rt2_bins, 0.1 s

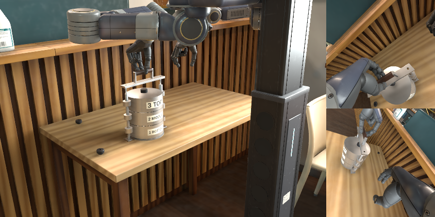R 397 -105 248, 0 0 -100, 66 75 0, 44, tips 15 17 124, 23 76 125, 6 76 125, -10 40 66, -21 39 60. L 384 145 267, -6 0 -100, -100 0 6, 13, tips 15 -31 124, 23 -58 126, 6 -58 125, -11 -43 56, -22 -42 51. Base. Camera -625 969 579, 69 -64 -34, -68 -73 -2

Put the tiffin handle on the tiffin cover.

0 128 128 128 128 128 128 139 128 128 128 128 128 128 128 128 128 128 128 128 128 128 128 130 128 127 128 128 128 254 128 128 128 128 128 128 128 128 128 128 128 128 128 128 128 128 128 128
